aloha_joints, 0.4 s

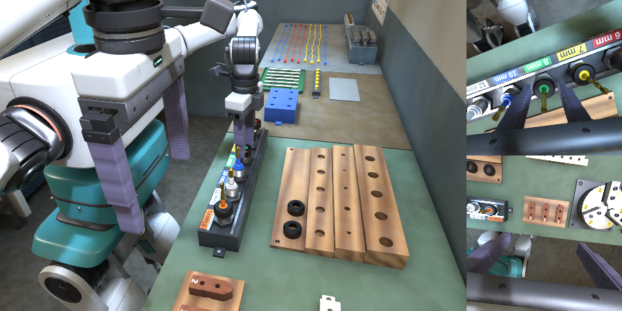R joints 140 57 -95 113 -49 112 -117, 306 -256 328, 0 0 -100, 0 -100 0, 128. L joints 103 52 -95 134 -80 88 71, 315 181 100, 0 0 -100, 18 98 0, 50. Torso joints 344. Base. Camera 479 -535 581, -22 79 -57, 97 25 -2
[1.802, 0.916, -1.659, 2.340, -1.402, 1.542, 1.233, 0.39, 2.451, 1.002, -1.659, 1.968, -0.847, 1.962, -2.046, 1.00, 0.344, 0.000, 0.000, 0.000]

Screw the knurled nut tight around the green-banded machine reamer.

[1.833, 0.916, -1.695, 2.341, -1.396, 1.519, 2.099, 0.39, 2.450, 1.002, -1.660, 1.969, -0.847, 1.961, -2.046, 1.00, 0.344, 0.000, 0.000, 0.000]
